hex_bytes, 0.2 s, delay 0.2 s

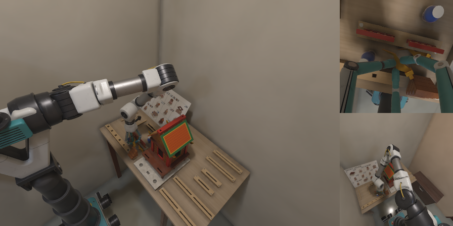R -187 985 720, 2 100 1, 44 0 -90, 11, tips 0 -7 198, 14 6 200, -12 5 199. Base. Camera 1037, 5 69 72, 100 -7 0

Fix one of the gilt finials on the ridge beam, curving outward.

8A284961B73E82C8FBFFF800800800800800800800800800800800800
